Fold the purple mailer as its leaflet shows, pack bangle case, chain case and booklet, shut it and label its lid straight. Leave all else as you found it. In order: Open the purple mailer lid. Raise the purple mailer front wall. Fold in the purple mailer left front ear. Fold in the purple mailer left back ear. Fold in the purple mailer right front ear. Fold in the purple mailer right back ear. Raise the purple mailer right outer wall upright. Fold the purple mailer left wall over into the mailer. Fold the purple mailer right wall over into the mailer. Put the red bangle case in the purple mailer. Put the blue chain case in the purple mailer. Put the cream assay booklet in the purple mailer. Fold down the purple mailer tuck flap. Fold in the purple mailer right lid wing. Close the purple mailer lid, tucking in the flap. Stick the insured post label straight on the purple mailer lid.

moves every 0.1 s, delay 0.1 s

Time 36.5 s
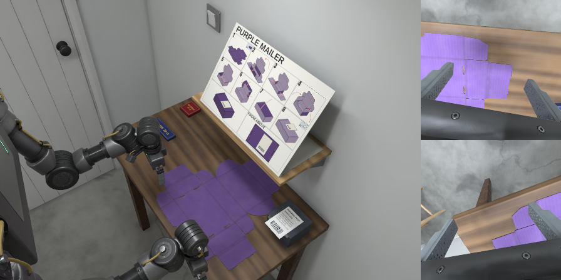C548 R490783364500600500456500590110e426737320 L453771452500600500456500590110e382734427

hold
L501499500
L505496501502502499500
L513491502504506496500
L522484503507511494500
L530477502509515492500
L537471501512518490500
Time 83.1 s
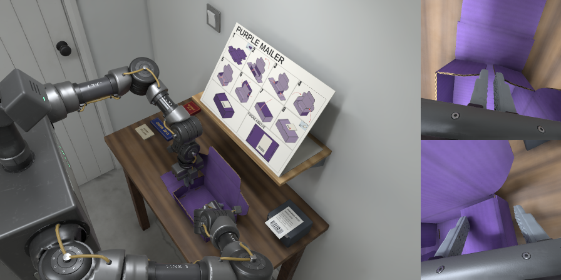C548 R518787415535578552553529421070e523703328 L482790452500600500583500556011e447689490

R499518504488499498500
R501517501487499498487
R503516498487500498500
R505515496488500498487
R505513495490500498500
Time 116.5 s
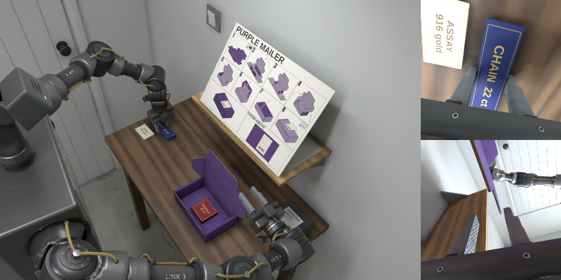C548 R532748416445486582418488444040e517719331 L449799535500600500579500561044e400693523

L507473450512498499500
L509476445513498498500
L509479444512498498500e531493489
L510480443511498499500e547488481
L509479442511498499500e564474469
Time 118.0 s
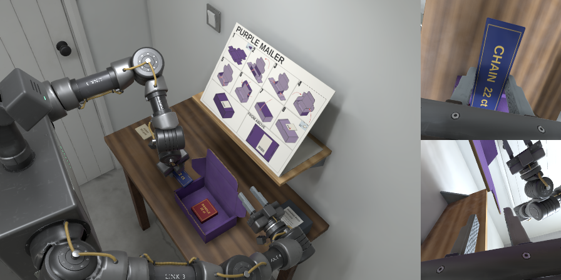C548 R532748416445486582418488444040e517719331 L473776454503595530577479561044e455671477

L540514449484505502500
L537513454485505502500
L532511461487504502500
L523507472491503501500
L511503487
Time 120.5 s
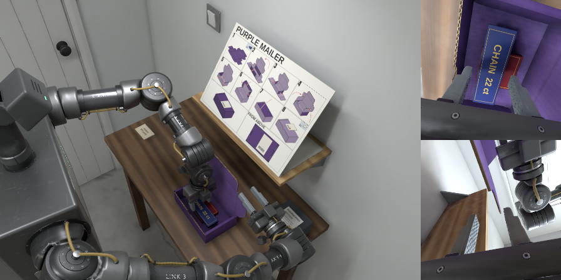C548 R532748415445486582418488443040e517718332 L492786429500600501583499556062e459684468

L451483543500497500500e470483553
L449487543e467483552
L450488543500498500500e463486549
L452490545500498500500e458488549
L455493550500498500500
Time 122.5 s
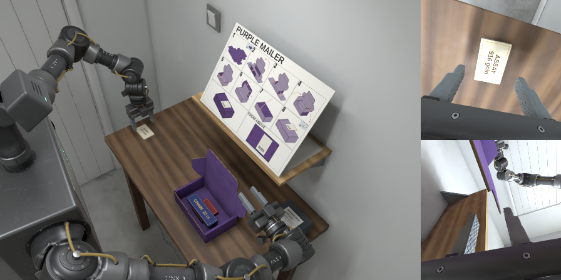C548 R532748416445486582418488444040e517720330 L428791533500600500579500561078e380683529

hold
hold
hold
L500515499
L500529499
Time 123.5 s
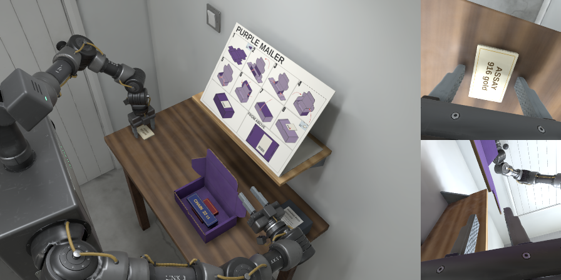C548 R532748416445486582418488444040e517719330 L428803533500600500579500562073e383692528

hold
hold
hold
L499500500500500500496
L500497499
L501483495
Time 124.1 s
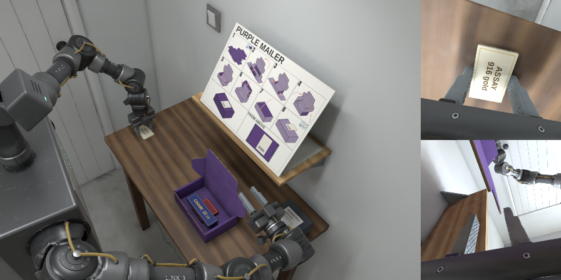C548 R532748416445486582418488444040e517719330 L428803533500600501579500562054e383692528

L504468487
L509463470501502500500
L513466454502503501500
L516469444503504501500
L517472442503503501500e532487495
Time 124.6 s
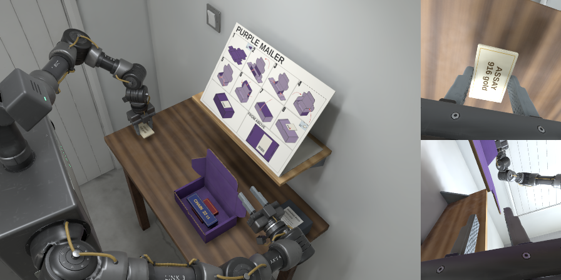C548 R531748416445486582418488443040e517719330 L431790522500600502580499560053e382685528

L518474441503503501500
L517474441503503501500
L518475441503503501500e557485482
L520477442503503501500e565477473
L525484443502502501500e567479467
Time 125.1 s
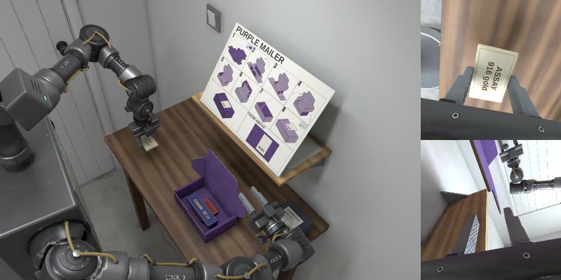C548 R532748416445486582418488444040e517719331 L440776492499600509583496555053e403679523

L531491444e565483460
L539500446498500500500e560490456
L543508450497500500500
L546512452496499499500
L546514453496499499500
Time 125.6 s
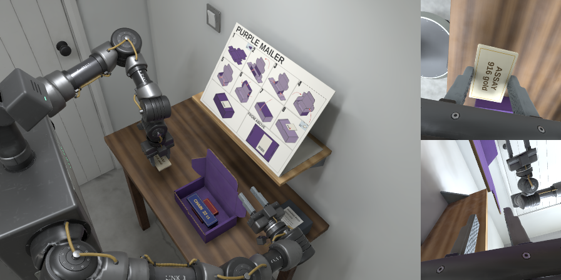C548 R532748415445486582418488444040e517719331 L455772466498600510584496554053e435672504

L546514453497499499500e536514458
L546513453497499499500e533514455
L546513453497499499500e528514454
L544513455497499499500e524516455
L540511461497499499500e520512457
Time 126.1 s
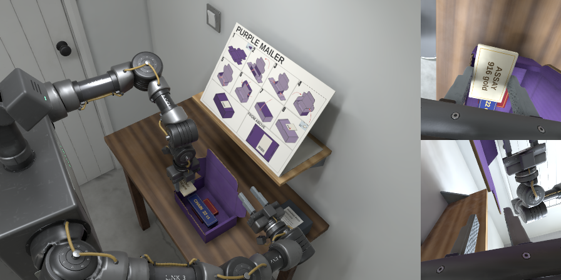C548 R532748415445486582418488444040e517719331 L481780440499600503583499556053e453680481

L532510468
L519504482499500499500
hold
L500500501
hold
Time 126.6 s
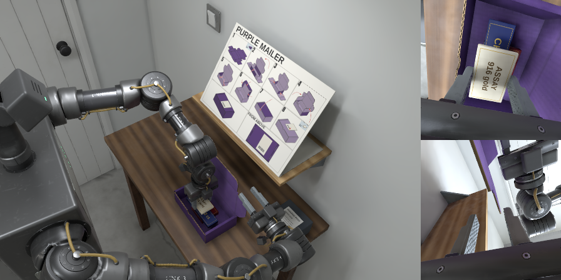C548 R532748415445486582418488444040e517719331 L495783426499600500583500556053e460684466

L500500501
L502507501
L503520502500501500500
L503527502
L502525502500501499500
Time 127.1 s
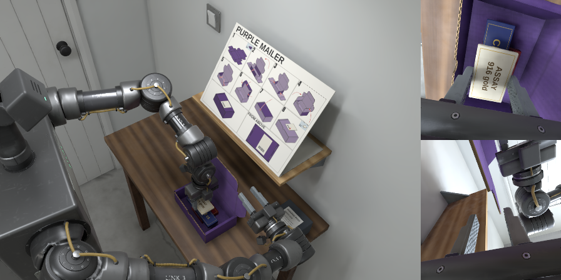C548 R532748415445486582418488444040e517719331 L495787427499600500583500556053e460687465

L501517501
L499508500
L499502500500500500513
L499501500
hold
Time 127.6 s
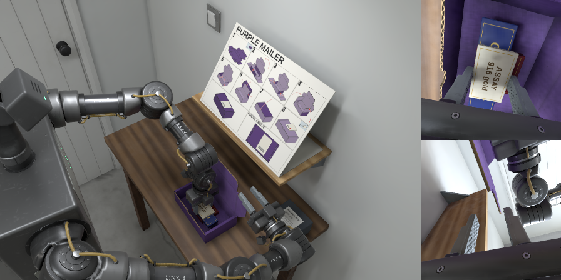C548 R532748415445486582418488444040e517719330 L496794427500600500584500555053e459693464

hold
L498490502
L493471505
L490465509503508499474
L488477512509522498500e502472501
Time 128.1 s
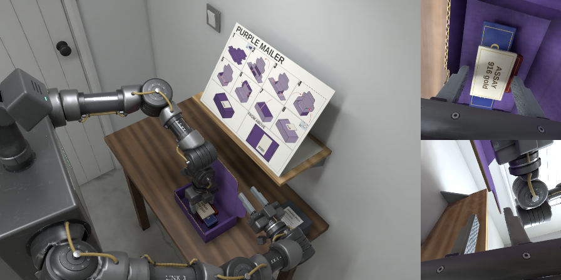C548 R532748415445486582418488443040e517719331 L495790428500600500583500555066e459689466

L488490513514533498500e504477490
L489495513516537497500e505480486
L488496514516538497500e504484489
L486497516516538497500e503487491
L485498517516538497500e499497499
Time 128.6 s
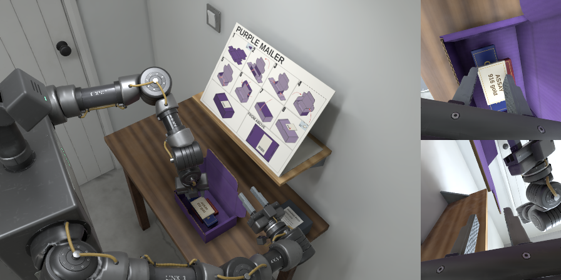C548 R532748415445486582418488443040e517719331 L489783434510598520599489503040e461678464

L486498516515537497500e501500500
L487499514515538497500e501500499
L490499512516538497500e502497493
L488504511515535497500e499509499
L487507512512529497500e496518509
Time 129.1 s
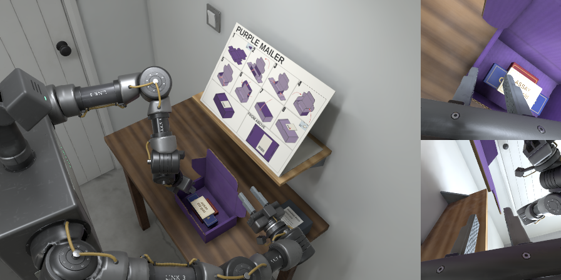C548 R532748416445486582418488443040e517719331 L482782442534589531577492437040e461676463

L487517511508520498500e495526512
L493526507504509499500e495531509
L497526503501502500460e494530509
L499515501
L500503500
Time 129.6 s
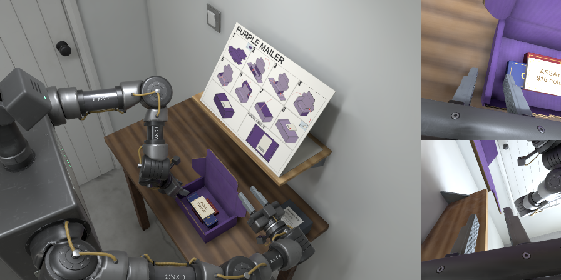C548 R532748416445486582418488444040e517719331 L477791446546584530555500416040e459689467

hold
hold
hold
L500500500
hold
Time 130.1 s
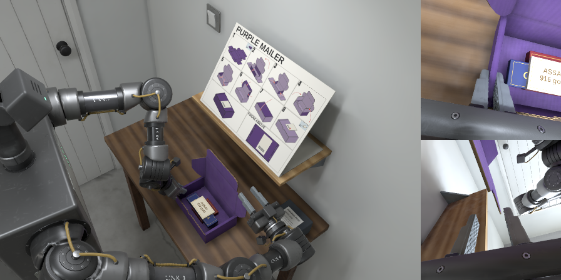C548 R532748415445486582418488444040e517719330 L477792446546584530555500416009e458690468

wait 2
R487498509502501497495
R475495516504502495478
R476495517503502495500
R486496513501501497471
R494498509
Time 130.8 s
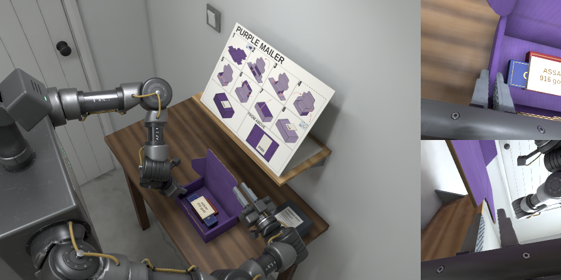C548 R525747420446486583417494445018e514727328 L477792446546584530555500416009e458690468

R498499504
hold
hold
hold
R499500501501500499500
R496500499507500490500
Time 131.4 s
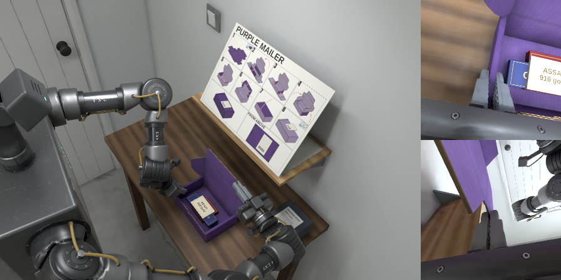C548 R523746422446487583417495445002e513728328 L477792446545584530555500417009e459690468

R493501496515500478500
R489503494523500466500
R488505494528500458500
R488509494530501454500
R489511494530501452500
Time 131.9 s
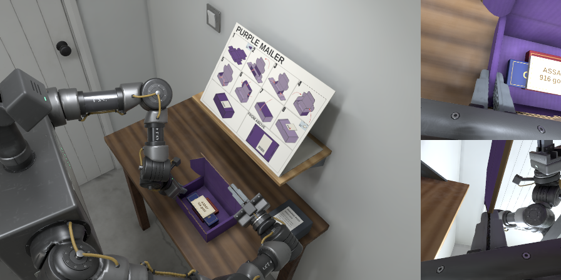C548 R519748419439488578429553453002e514726324 L478792447545584531556500417009e459690467

R492514495530501452500
R495516497530502452500
R497518500530502452500
R499518501530502453500
R502518503530502453500
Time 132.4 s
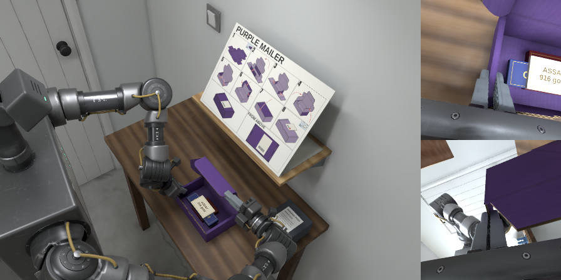C548 R515755417433499574498600499002e517720320 L477792447545584531555501417009e458690468

R505517505530502453500
R507516507530501453500
R508514507529501456500
R506509505519501471500
R500505502508501488500
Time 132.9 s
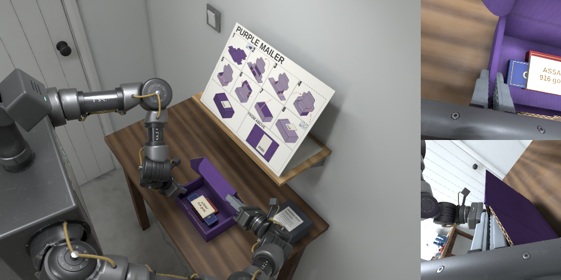C548 R518761419438511577566561545002e519716319 L477792447545584531556500417009e459690467

R487505493503501494500
R474507484503501495500
R467512479502501496500
R469513481499501501500
R482504490489500516500
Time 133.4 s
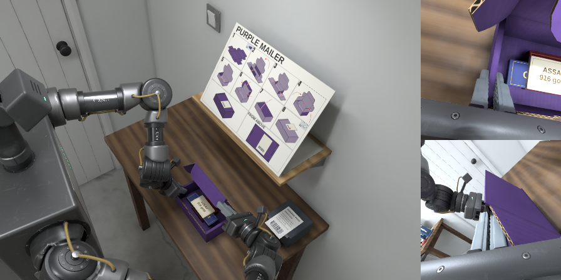C548 R509764413440512579572551547002e518717309 L477792447545584530555501417009e459690468

R495493499478499532500
R506483506471500543500
R510480509469500547500
R509482508471500544500
R506485507475500538524
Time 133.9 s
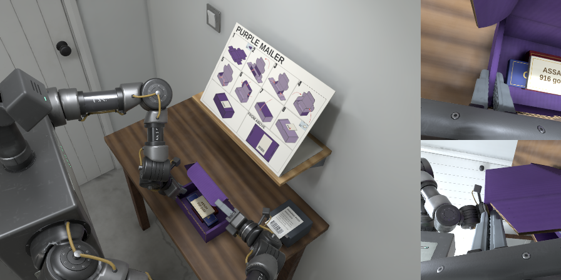C548 R509758413434504575524596516002e517719309 L477792446545584530555501417009e459690467

R502489504481500529500
R503493500487501520533
R513497487493501510500
R524499472498500502515
R527495466504498492500
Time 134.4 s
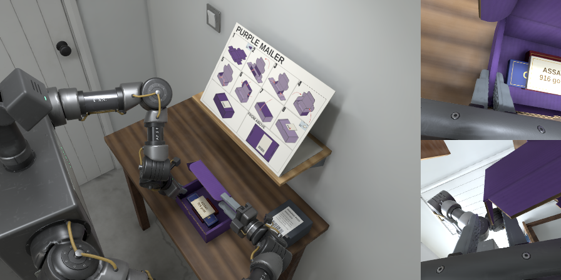C548 R513754411434499575488599491039e516721311 L478792446546584530555500417009e458690468

R522491469509496482500
R515485475514494470500
R510482480518493460500
R508484484520492456500
R507491489520491455500
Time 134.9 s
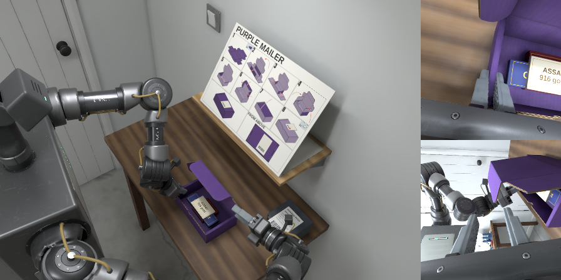C548 R523748397431515571534593514040e522705304 L478792446546584530555500417009e458690468

R507502497516490454500
R506511505512490453500
R506519511510490453500e505470507
R507523514509489452500e503477508
R508525516509490452500e503482507
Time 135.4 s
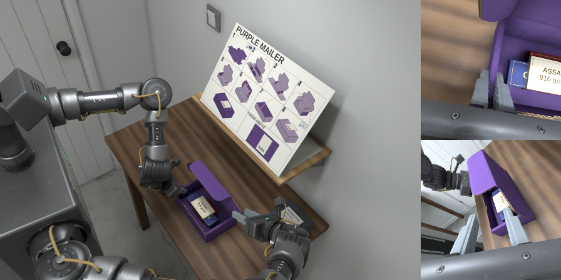C548 R526752398445550567584534543040e525685303 L478792446546584530555500417009e458690468

R508522515509491455500
R505514510506494470500
R502505504
hold
hold
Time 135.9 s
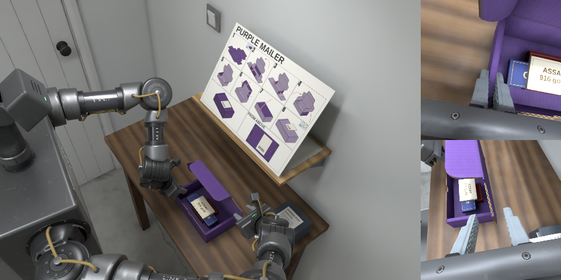C548 R529760403469566568583484553040e526679305 L478792446546584530555500417009e458690468

R495510511500501499495
R491519521500501498478
R490520522
R494513516500500500460
R497507508
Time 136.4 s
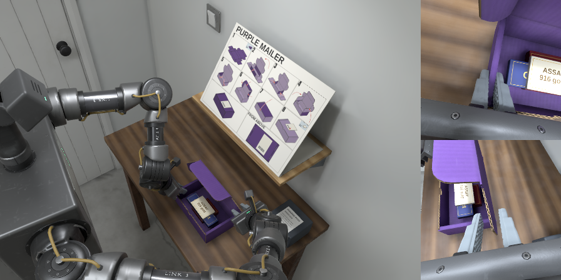C548 R526766410470566568583483553018e526683311 L478792446546584530555500416009e458690468

hold
hold
hold
hold
R500501500500503500500
R498501499502513501500
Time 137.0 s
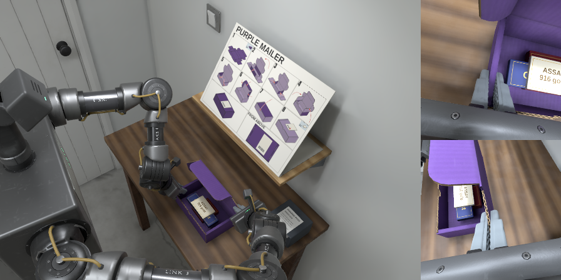C548 R525767411470566569583483553002e527685313 L478792446545584530555500417009e458690468

R495502498503526502500
R492502498505539503500
R490503499507548504500e491531476
R490502501508552505500
R490502503508552506500
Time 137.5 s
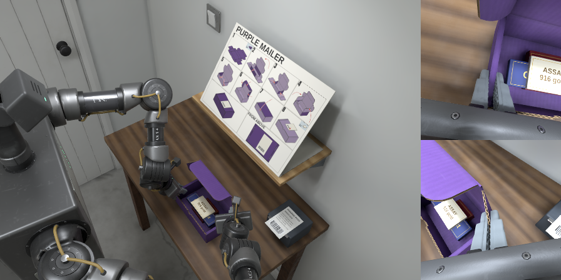C548 R522767410513559580599485495002e524694300 L478792446545584530555501417009e459690468

R492501505506544506500
R494501505505536505500e493537531
R496500505504529503500e495526539
R495501505504528503500e503503562
R496501505505534504500e504482589
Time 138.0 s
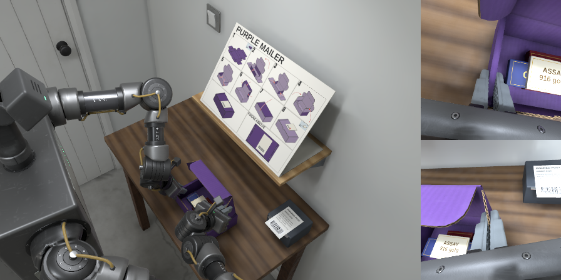C548 R519768412558555560573496432002e520713312 L478792446545584530556500417009e458690468

R496500507506542504500e494490592
R496500507505537503500e486507564
R498501503503520501500e489509530
R502501498499496500500
R505501494496472498500
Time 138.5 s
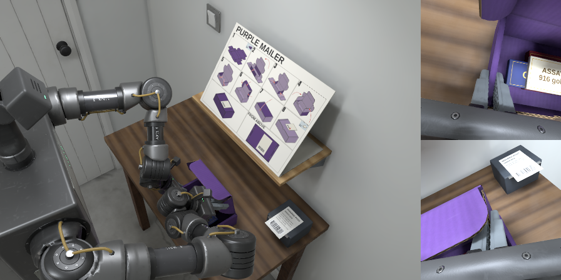C548 R517768414578555529532505405002e518711345 L477792447545584530556500417009e458690468

R505501493494461496500
R505500493495461495500e505503415
R505500495495465496500e500499423
R505500496495467497524e502481446 L500499499500500500521
R506500497495467497500e504471463 L501498501
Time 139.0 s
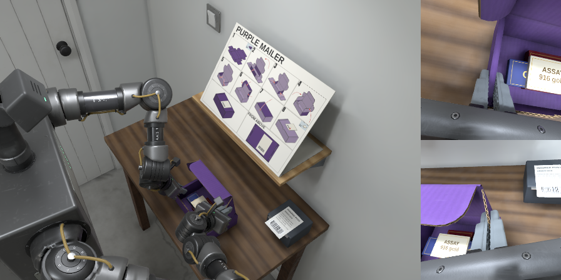C548 R519768411551555566581494442002e521710313 L477792446546584530555499417009e458690468

R503496493496471497534 L500490503499500501531
R496485479497481497500 L497474506496500501500
R493479472499491503540 L493465510490500500500e486462539
R496485479499500515526e496482475 L488473513482499499500e464471569
R503494492499505525500e499483490 L485485515476499498500e437492594
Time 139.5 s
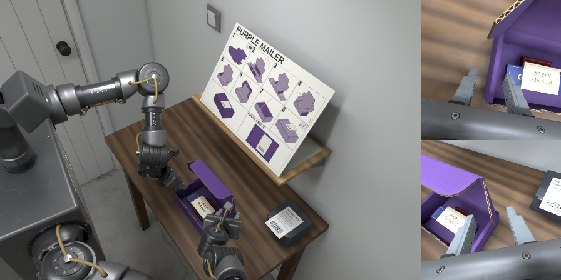C548 R519763402525559577596493473055e522696295 L476782449546586522556492417040e456681475

R507497500499507529500 L487490518472499498536e414506599
R509501500498509534500 L490490521467499497500e398510592
R509497498498510539500 L496482520463499496500e392511574
R509496496499511544516 L505474519459499495500e398516552
R509496497499512548500 L516467518455499495500
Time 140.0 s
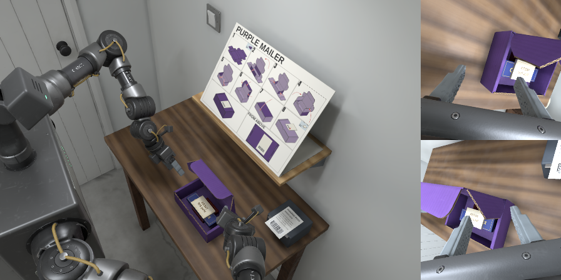C548 R522761401498568574579546460067e522688292 L471775458549584476557448436076e415681518

R508496503499513551500 L526464518454499495500
R507496509498513552500 L530466516456499495500
R504497513498511547500 L530474508466499496500
R500496516499509538500 L530485495481499498500
R496497515500506525500 L524494487
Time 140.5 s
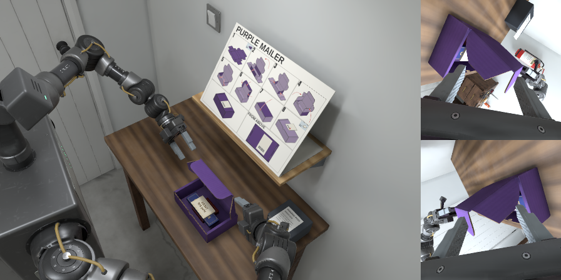C548 R526759405461551576508585447076e523694298 L484759464555546431552416486076e392691526

R497498508500503512500 L513498490
hold
hold
hold
hold
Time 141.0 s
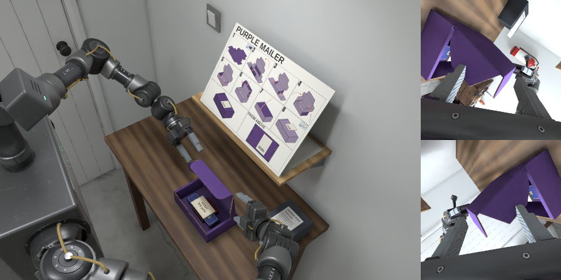C548 R525758408456545578492584447076e523699302 L489758461556544430552415488076e397693524

hold
hold
R500500499
R500500500
hold
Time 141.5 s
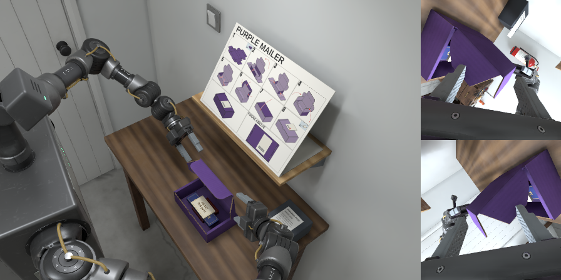C548 R525759408456545578492584447076e523699302 L489759461556544430552415488076e397693524

hold
hold
R496500504500499501500 L500499494500499500500
R491499509499498502500 L501499488499498501500
R488500511497497505500 L501500484497500505500e511498497
R487501509494497507500 L502502484495502508500
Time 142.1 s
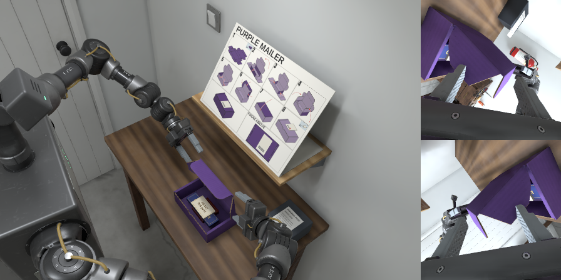C548 R523759409455545577492584447076e523699304 L489758459556544430552416489076e397694524

R487503509494497507500 L504502484496502508500
R488503510496498505500 L506503484497502506500
R486503511498499503500 L506502484498501503500
R487502511 L506502485
R491501507 L503501490
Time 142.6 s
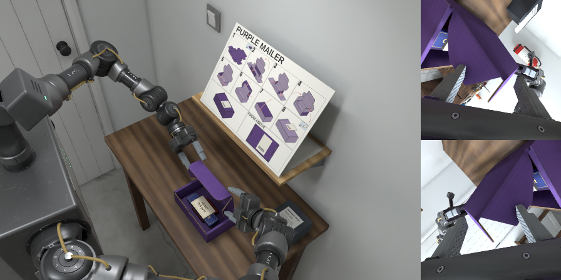C548 R517760415447546572486579440076e524700311 L492760451549546426561421492076e405694521

R497500503
hold
hold
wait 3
R499500501
hold
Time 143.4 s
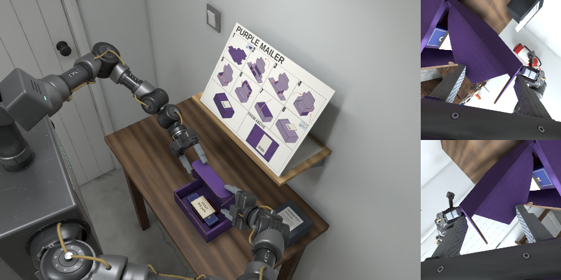C548 R515760416447546572486579440076e524701312 L492760448549546426561421492076e406695521

hold
hold
R501504501 L501505501
R501509501 L501509500
R495511497504499495500 L495511496503500495500
R487513492507498490500e497505484 L488513490507501490500
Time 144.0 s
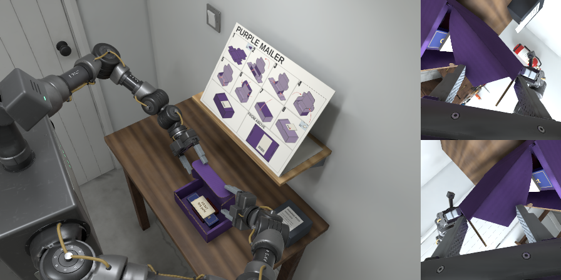C548 R515761417447545572487579440076e524702313 L493761449550545426561421492077e407696520

R481517488509497486500e496507480 L482517487510503486500
R480521488510496485500e495509482 L482521486512505485500
R481525489508495482500e495508485 L483525486515506487500
R483527489502495480500 L484527487518505491500
R486524486488496479500 L482524492524504504500
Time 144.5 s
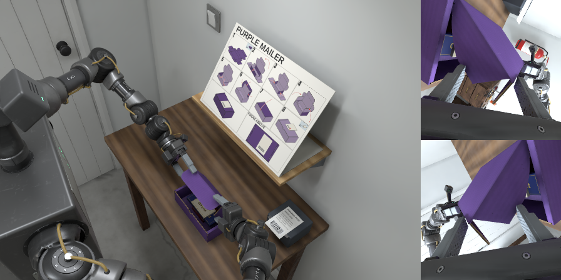C548 R507768411454544577510589455076e522705303 L484768443557544430539411475077e402701521

R492519482476498480500 L480519499527502515500e531464495
R497510486480499486500 L486510503520501514500e529467494
R500505492 Le514485496
hold
L500500500501500501500
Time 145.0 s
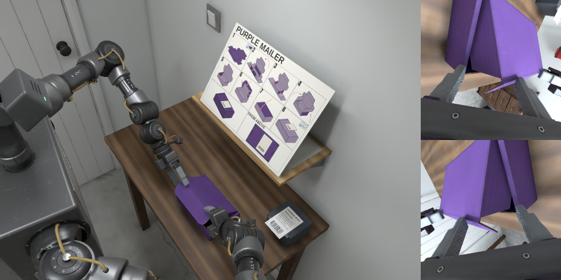C548 R503776405466570562534571438076e524697306 L477776441547570446546429447076e411692519

R499500500499500499500
hold
hold
hold
L509499507503499503532
